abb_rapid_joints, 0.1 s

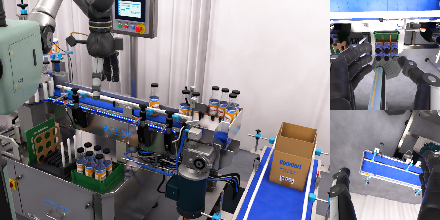R joints -30 147 61 109 -84 48 65, 445 -191 840, 0 0 -100, 0 100 0, 126, tips 0 -75 145, 23 74 147, 0 74 147, -23 74 147. L joints -3 134 -54 109 -25 24 -105, 262 664 570, 1 5 -100, 88 -47 -2, 46, tips 0 32 145, 23 -31 146, 0 -31 146, -23 -30 147. Torso joints 922. Base. Camera 660 -1035 1146, -4 91 -40, 100 6 4
T_ROB_R: MoveAbsJ [-29.6,146.6,61.3,109.0,-83.9,48.2,65.4], vmax, fine, tool0;
T_ROB_R: g_MoveTo 126.1;
T_ROB_R: Set_thumb [0.0,-75.3,145.1];
T_ROB_R: Set_index [23.0,73.6,146.7];
T_ROB_R: Set_middle [0.0,73.6,146.7];
T_ROB_R: Set_ring [-23.0,73.6,146.7];
T_ROB_L: MoveAbsJ [-2.6,133.9,-54.5,108.6,-25.4,24.4,-104.9], vmax, fine, tool0;
T_ROB_L: g_MoveTo 45.7;
T_ROB_L: Set_thumb [0.0,32.5,144.9];
T_ROB_L: Set_index [23.0,-31.1,146.3];
T_ROB_L: Set_middle [0.0,-31.0,146.3];
T_ROB_L: Set_ring [-23.0,-30.3,146.7];
Set_torso [921.6];
Set_base [0.0,0.0,0.0];

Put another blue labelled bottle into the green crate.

T_ROB_R: MoveAbsJ [-29.6,146.7,61.3,109.0,-83.9,48.2,65.4], vmax, fine, tool0;
T_ROB_L: MoveAbsJ [-8.9,130.5,-49.4,96.5,-26.5,31.4,-108.4], vmax, fine, tool0;
T_ROB_L: g_MoveTo 45.0;
T_ROB_L: Set_thumb [0.0,32.1,144.8];
T_ROB_L: Set_index [23.0,-31.4,146.4];
T_ROB_L: Set_middle [0.0,-31.0,146.2];
T_ROB_L: Set_ring [-23.0,-30.6,146.9];
